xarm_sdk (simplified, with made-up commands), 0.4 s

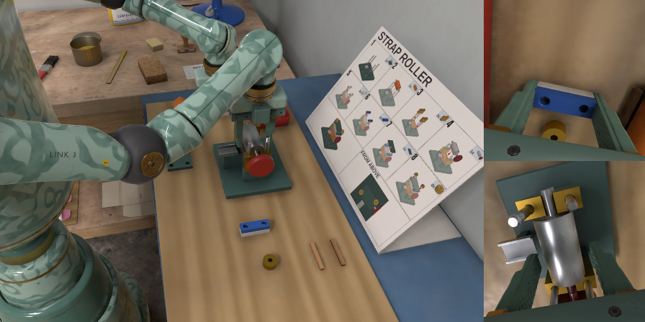R 524 18 109, 0 1 -100, 100 -1 0, 54. L 488 242 22, 0 0 -100, -100 0 0, 57. Base. Camera 330 -609 686, 19 69 -70, 97 -23 3
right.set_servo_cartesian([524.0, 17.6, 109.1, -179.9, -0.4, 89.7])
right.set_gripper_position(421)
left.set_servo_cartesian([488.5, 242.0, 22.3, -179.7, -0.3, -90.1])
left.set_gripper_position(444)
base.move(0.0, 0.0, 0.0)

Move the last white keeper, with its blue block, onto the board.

right.set_servo_cartesian([524.4, 17.8, 98.6, -180.1, -0.1, 89.6])
left.set_servo_cartesian([488.4, 241.7, 20.7, -179.9, -0.3, -90.1])
left.set_gripper_position(353)
base.move(0.0, -0.1, 0.0)
